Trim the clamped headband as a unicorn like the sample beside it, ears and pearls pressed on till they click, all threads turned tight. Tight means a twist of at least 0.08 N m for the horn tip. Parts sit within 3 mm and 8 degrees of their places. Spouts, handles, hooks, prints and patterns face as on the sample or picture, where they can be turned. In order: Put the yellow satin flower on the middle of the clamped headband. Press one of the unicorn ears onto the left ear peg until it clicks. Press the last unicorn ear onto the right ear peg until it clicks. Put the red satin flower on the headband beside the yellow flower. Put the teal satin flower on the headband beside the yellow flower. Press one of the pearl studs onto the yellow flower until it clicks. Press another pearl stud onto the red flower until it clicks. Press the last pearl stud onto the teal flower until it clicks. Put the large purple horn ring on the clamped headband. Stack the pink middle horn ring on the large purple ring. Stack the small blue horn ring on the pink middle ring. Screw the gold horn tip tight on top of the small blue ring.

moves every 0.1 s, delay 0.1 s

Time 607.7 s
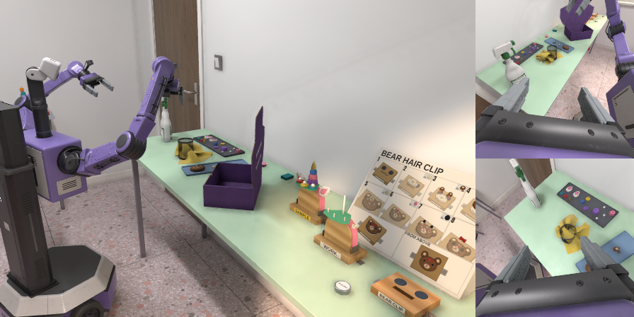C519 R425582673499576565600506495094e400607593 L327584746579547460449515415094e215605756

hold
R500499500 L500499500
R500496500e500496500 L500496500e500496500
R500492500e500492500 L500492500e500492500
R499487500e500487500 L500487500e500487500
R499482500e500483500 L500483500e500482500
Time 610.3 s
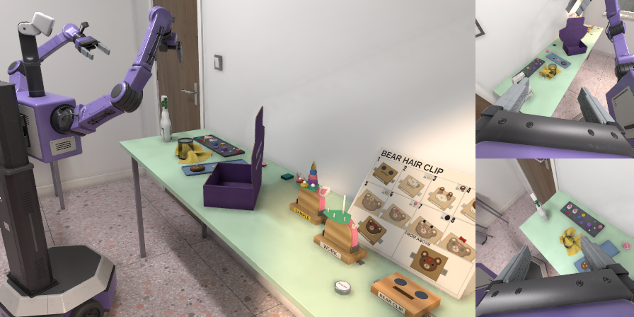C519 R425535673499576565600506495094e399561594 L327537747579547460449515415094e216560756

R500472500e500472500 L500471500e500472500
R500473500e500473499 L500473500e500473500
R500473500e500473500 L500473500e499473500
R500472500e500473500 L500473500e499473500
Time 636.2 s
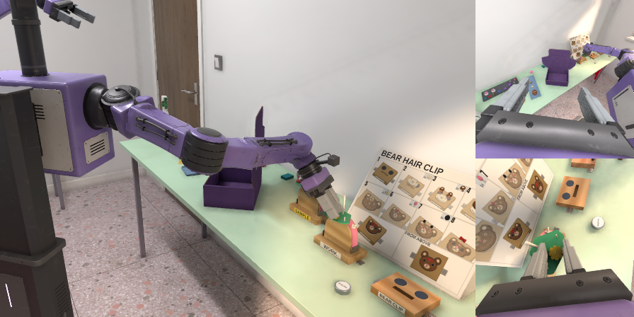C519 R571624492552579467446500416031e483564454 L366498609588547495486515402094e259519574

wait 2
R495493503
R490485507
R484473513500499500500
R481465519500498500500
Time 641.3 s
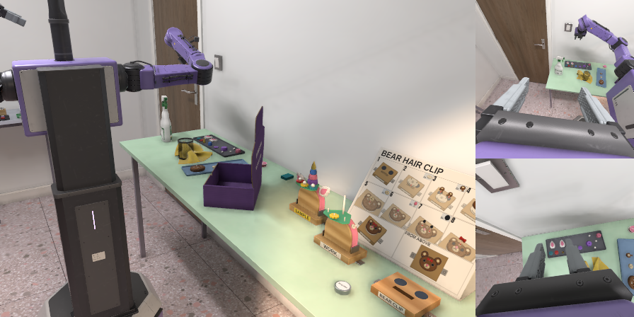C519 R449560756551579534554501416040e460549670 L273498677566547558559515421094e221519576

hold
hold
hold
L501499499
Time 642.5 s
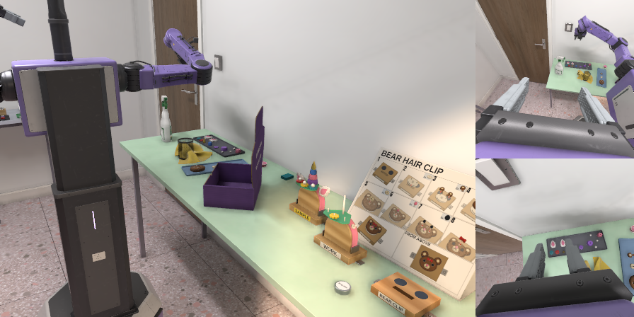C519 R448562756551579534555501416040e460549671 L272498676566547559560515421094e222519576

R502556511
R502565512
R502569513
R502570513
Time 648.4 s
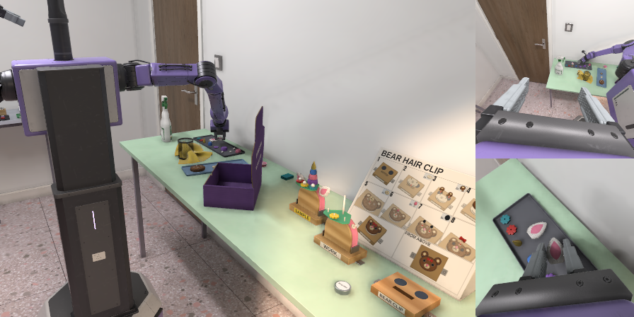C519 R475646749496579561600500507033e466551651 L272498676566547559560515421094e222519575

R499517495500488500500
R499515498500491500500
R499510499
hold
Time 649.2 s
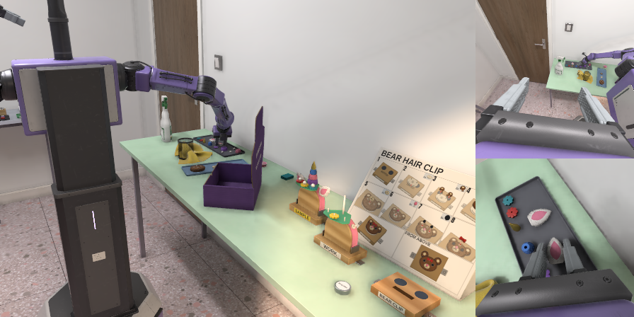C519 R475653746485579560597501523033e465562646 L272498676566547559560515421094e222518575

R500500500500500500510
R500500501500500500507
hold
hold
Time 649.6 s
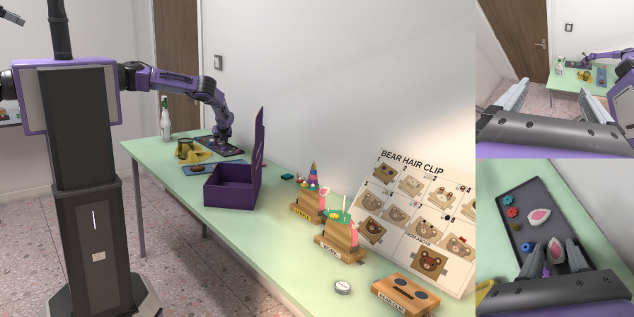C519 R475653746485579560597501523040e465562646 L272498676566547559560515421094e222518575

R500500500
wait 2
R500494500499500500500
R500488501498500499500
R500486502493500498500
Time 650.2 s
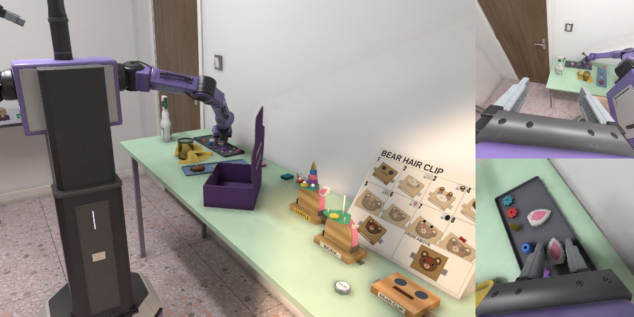C519 R475653746485579560597501523040e465562646 L272498676566547559560515421094e222518575

R499489501488500497500
R499493501482500496500
R499496502479500495500
R499496502478500495500
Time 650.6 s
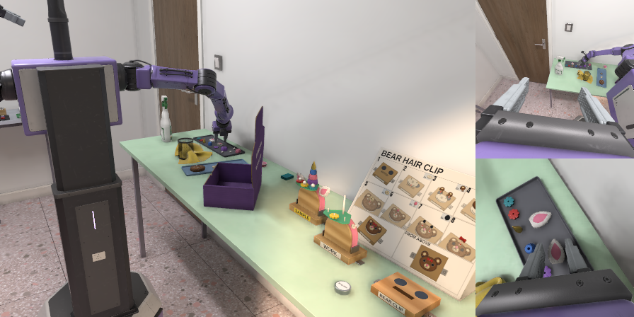C519 R475649747488585551597500523040e465555651 L272498676566547559560515421094e222518575

R499496502478500495500
R499495501477500495500
R500495501477500494500
R499494501478500495500
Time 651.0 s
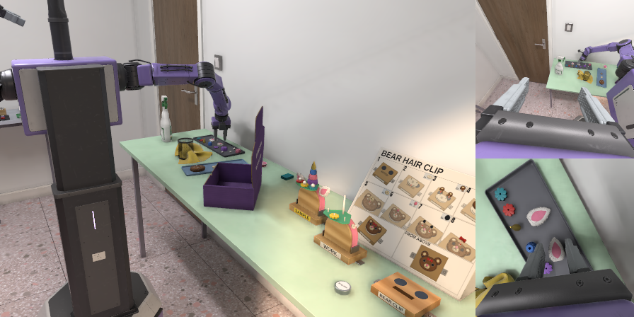C519 R474648747492595531597501523040e463550663 L272498676566547559560515421094e222518575

R500495501480500495500
R499495501485500496500
R500497501489500497500
hold
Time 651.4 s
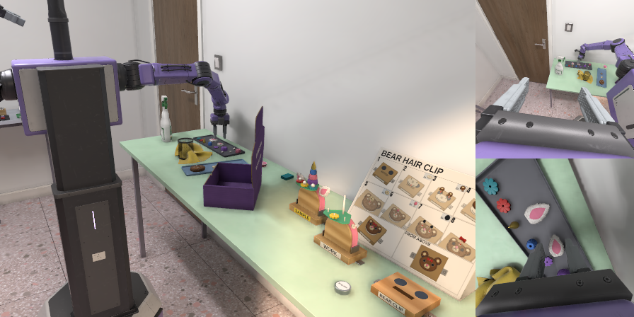C519 R474646748498600505597501523040e459551673 L272498676566547559560515421094e222518575

R500499500
hold
hold
R500507499
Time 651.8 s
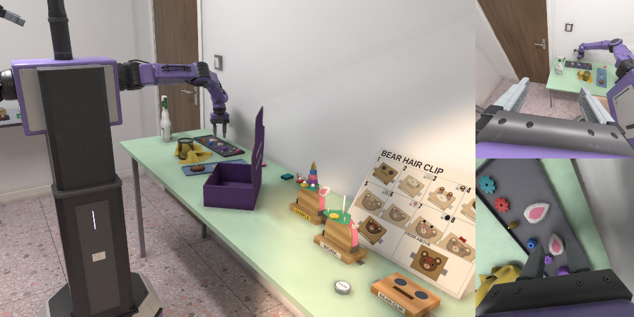C519 R474645748499600500597501523040e457551675 L272498676566547559560515421094e222518575

R501514499499500500500
R501521498
R501522499
R500520499500500499500
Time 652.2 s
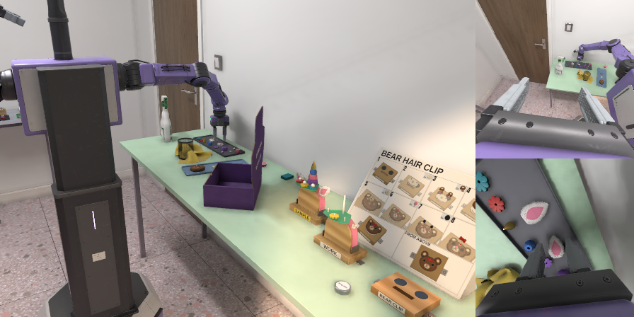C519 R474650747499600499597501523040e456552677 L272498676566547559560515421094e222518575

R500515500
R500509500
hold
hold
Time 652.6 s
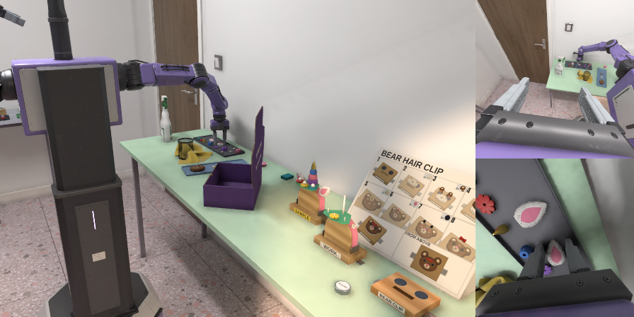C519 R474655747500600499597500523040e454554680 L272498676566547559560515421094e222518575

hold
R500500499500500500460
hold
hold
hold
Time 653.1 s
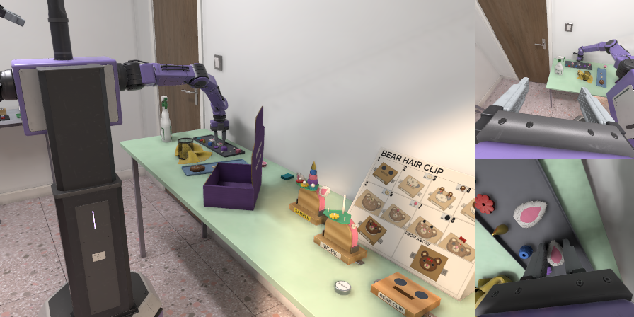C519 R474655747500600499597500523031e454554680 L272498676566547559560515421094e222518575

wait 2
R500491500
R500480500
R501465498501500500500
R501454495502500499500
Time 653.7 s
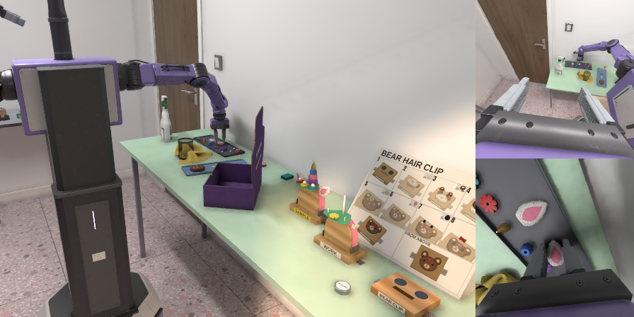C519 R474653747500600499597500523031e455553679 L272498676566547559560515421094e222518575

R503444490504499498500e521483459 Le501500500
R505437486505499498500e520480453 Le500503502
R507433483506499497500e517479451
R507431482507499497500e513478452
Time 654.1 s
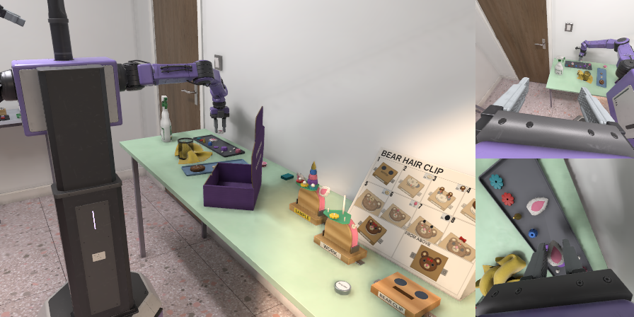C519 R476634744502600504597497524031e461548667 L273498676566547559560515421094e222518575

R506431482507499497500
R506431482507499497500
R506431482507499497500
R506431482506498497500
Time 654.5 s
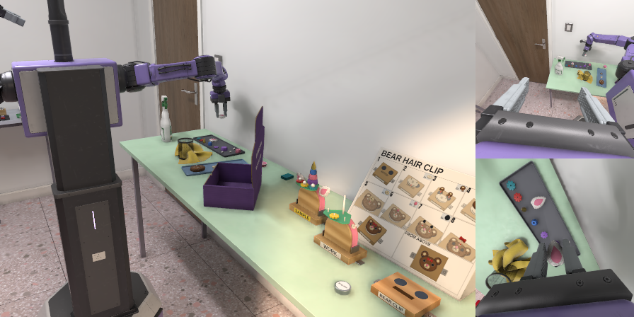C519 R477614739505599511597492524031e465542651 L272498676566547559560515421094e222519576

R506431482506498497500
R506431482506498497500e497481468
R506432482507499497500e496481471
R506432482507499497500e494480472
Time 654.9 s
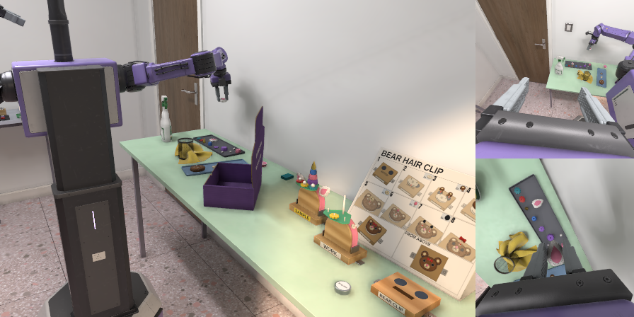C519 R480588733509598520596486525031e465536639 L273498676566547559560515421094e222519576

R506435483507499497500
R505439484506499497500
R504452488505499498500
R503465491
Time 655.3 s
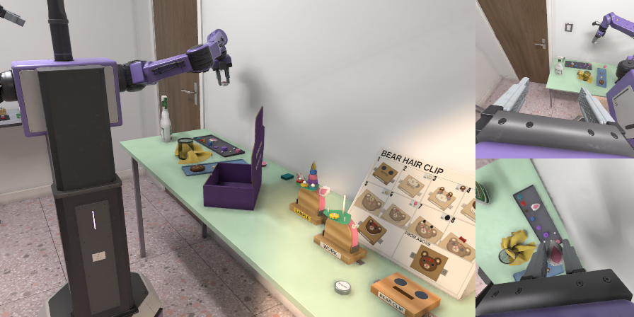C519 R482567727512595528595480525031e463530631 L272498676566547559560515421094e222519576

R502481496
R501491498501500500500
hold
hold
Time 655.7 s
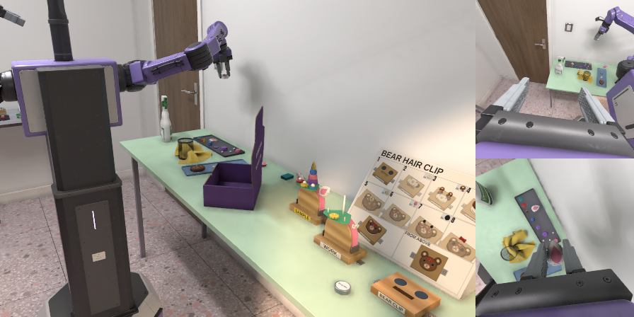C519 R482560725513595530595479525031e462528629 L272498676566547559560515421094e222519576

hold
hold
B495500495
B486500485
R501500499 B475501473
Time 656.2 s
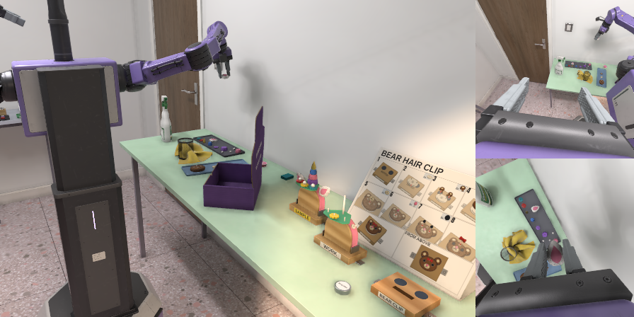C519 R483560725513595530595479524031e462528627 L273498676566547558559515421094e222519575

R504500495 B466501462
L505497495 B456502453
R503500496 B448502445
B441503437
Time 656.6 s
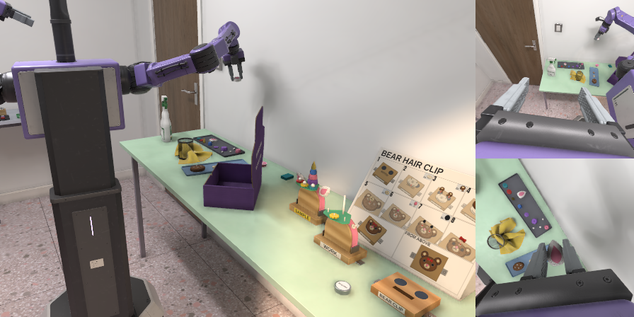C519 R501561700516595528597479515031e471528605 L287498672572547552551515415094e226519577

L500500498 B436504431
R500499497 L500500498 B431505425
B427505422
R500499497 L500499498 B426505422
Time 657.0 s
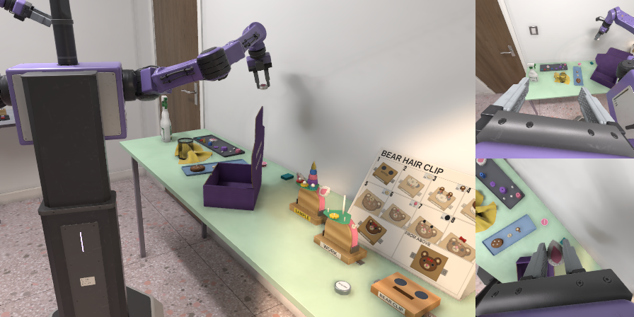C519 R529561646521595525598479496031e482528558 L314498660580547537534515407094e236519578

B426505422
B428505423
B431505426
B436505431
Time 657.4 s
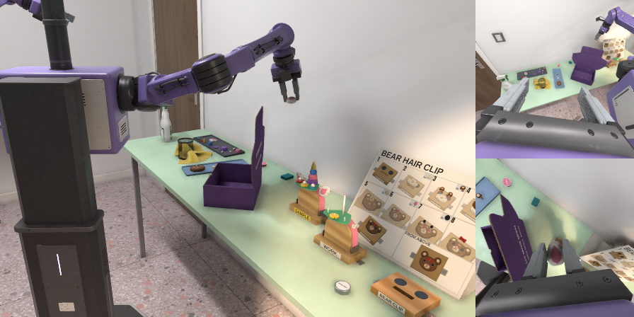C519 R549561577526594520595480475031e483529502 L342498638586547519513515402094e248519576

B442504438
R499499502 B449503447
B458503457
R499499504 L498501503 B467502465
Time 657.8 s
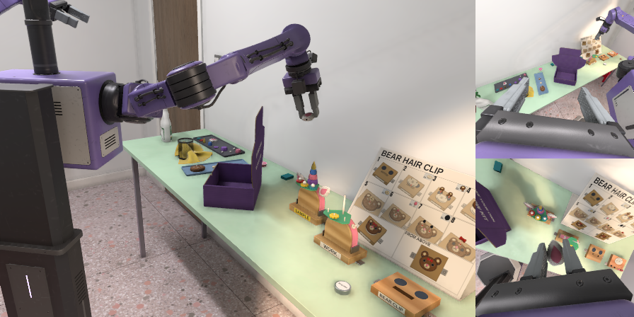C519 R553561518529594515588480458031e474529458 L361498616588547503495515401094e257519573

B477501477
R500500505499500500500 L499501504 B487501489
R500500505 L498501504
hold
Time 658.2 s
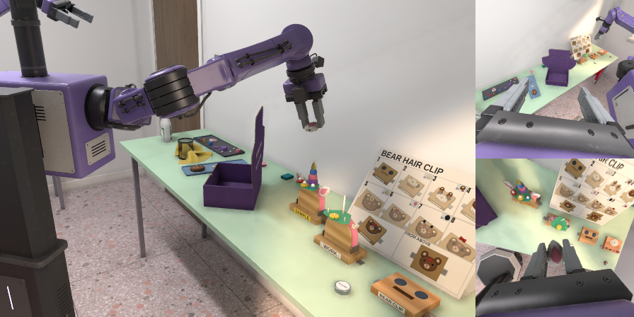C519 R551560495530594513585480452031e468528440 L366498606588547496488515402094e259519570

hold
hold
hold
hold
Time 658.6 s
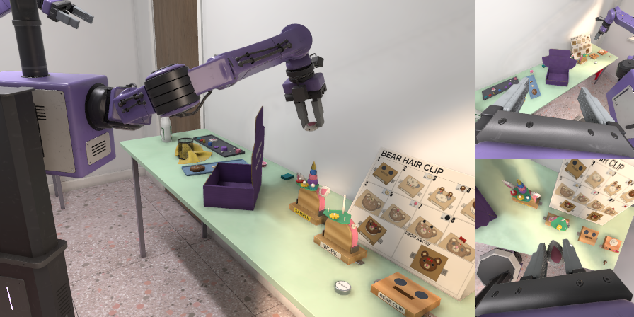C519 R551560496530595512585479452031e469528440 L366498607588547496488515402094e259519570

hold
hold
hold
hold
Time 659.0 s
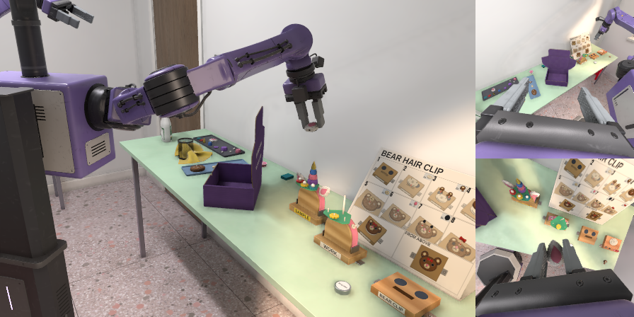C519 R551560495530595512585479451031e468528440 L366498607588547496487515402094e260519570

hold
R501504500500501497500
R503510502500503493500
R505518505499506488500
